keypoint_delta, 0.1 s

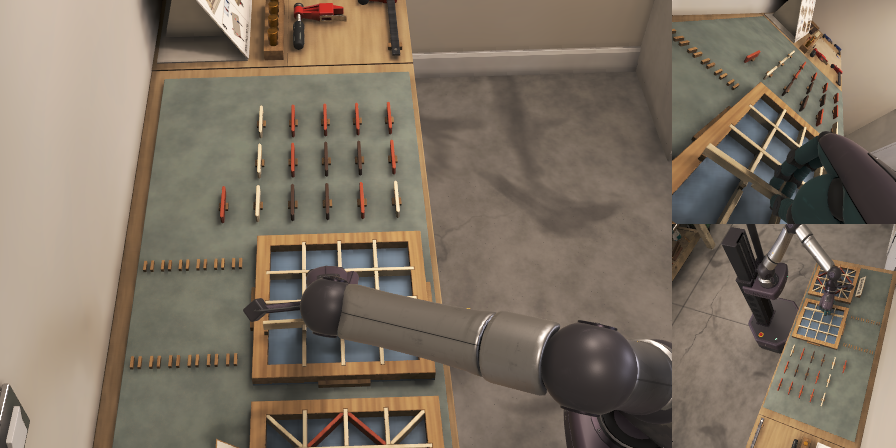R -39 1183 803, 4 100 4, -5 -4 100, 1, tips 15 39 124, 24 55 125, 5 55 125, -10 42 56, -22 41 51. Base. Camera 1254, -1 77 64, 100 2 0

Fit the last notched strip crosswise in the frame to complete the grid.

R504504499502499505503499496t501515494i498492497m500492496r500500501l501500501 B500500500
